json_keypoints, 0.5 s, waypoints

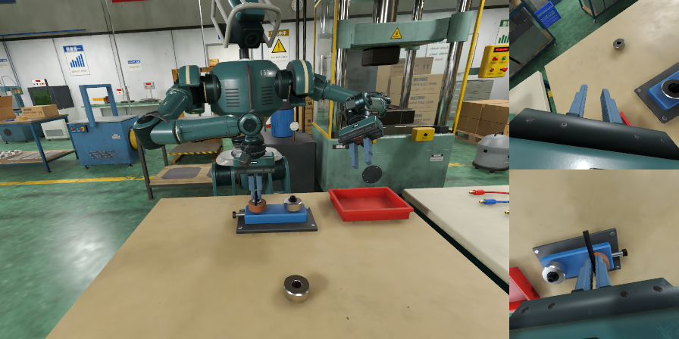R 435 -35 115, -1 0 -100, -17 -99 0, 7. L 499 245 207, 71 -30 -64, -66 -59 -46, 26. Base. Camera 1091 -115 434, -93 11 -34, 14 99 -5
{"right": {"points": [436.0, -35.2, 234.8, 437.6, -21.4, 114.8, 433.0, -48.0, 114.7]}, "left": {"points": [414.2, 280.8, 283.8, 483.9, 231.4, 196.5, 514.3, 258.6, 217.5]}, "base": [0.0, 0.0, 0.000]}

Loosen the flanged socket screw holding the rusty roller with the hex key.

{"right": {"points": [434.8, -24.6, 234.8, 434.3, -14.6, 114.8, 435.2, -34.5, 114.8]}, "left": {"points": [414.8, 281.2, 283.6, 484.5, 231.8, 196.3, 515.0, 259.0, 217.3]}, "base": [-0.4, 0.1, 0.000]}
